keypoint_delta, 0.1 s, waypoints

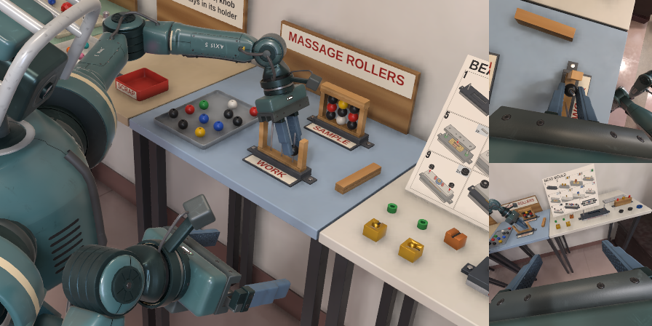R 22 547 619, 65 42 63, 69 0 -72, 110. L 134 759 1228, 28 92 -27, -69 -1 -72, 22. Base. Camera 820, 2 55 84, 100 -4 0

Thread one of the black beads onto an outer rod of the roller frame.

R500500500 L500512499515500517485500486 B500500499
